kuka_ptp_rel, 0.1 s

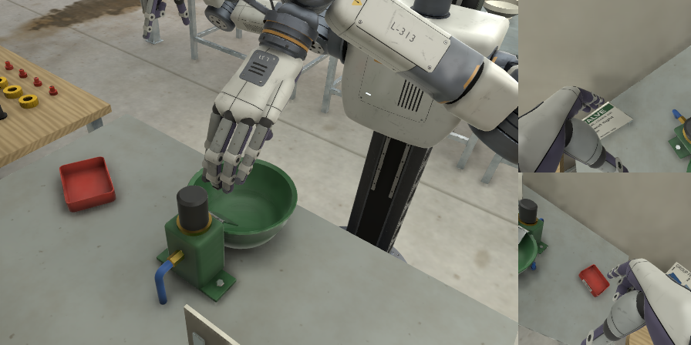R joints -38 77 91 116 95 -103 19, 336 -482 1141, 2 7 -100, 100 -4 1, 72, tips 15 -12 123, 15 105 124, 6 43 74, -10 40 66, -21 39 60. L joints 106 4 -71 68 64 -98 59, 623 -45 1173, 0 0 -100, -100 0 0, 96, tips 15 12 123, 21 -106 124, 4 -106 125, -13 -107 122, -28 -104 102. Torso joints 628. Base. Camera 962 214 1508, -63 -42 -65, -59 81 5

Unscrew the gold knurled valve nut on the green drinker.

R: PTP_REL {A1 4.45, A2 -0.38, A3 -4.74, A4 -0.78, A5 -0.84, A6 0.08, A7 -0.54}
R: GRIP(71.8)
L: PTP_REL {A1 0.05, A2 -0.03, A3 0.02, A4 -0.05, A5 0.02, A6 -0.03, A7 -0.03}
